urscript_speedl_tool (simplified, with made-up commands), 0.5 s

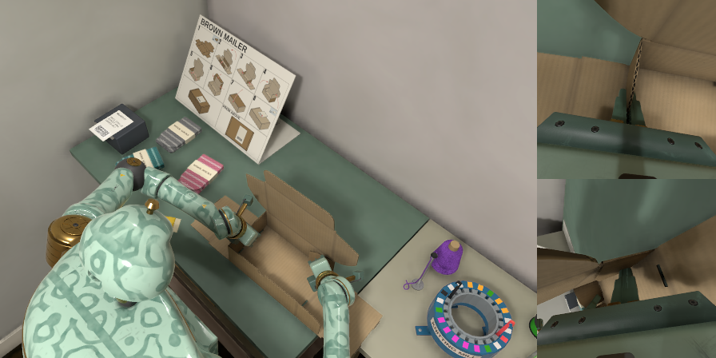R 144 1222 638, -12 67 73, 41 70 -58, 0. L -44 1230 755, 36 86 37, 71 1 -71, 3. Base. Camera 1258, 0 79 62, 100 0 0

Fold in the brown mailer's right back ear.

right: speedl(in_tool([-0.021, 0.105, -0.116, -0.01, -0.29, -0.20]), a=5)
right: rq_move(255)
left: speedl(in_tool([0.000, 0.000, 0.000, 0.00, 0.00, 0.00]), a=5)
left: rq_move(255)
set_base([0.000, 0.000, 0.000])
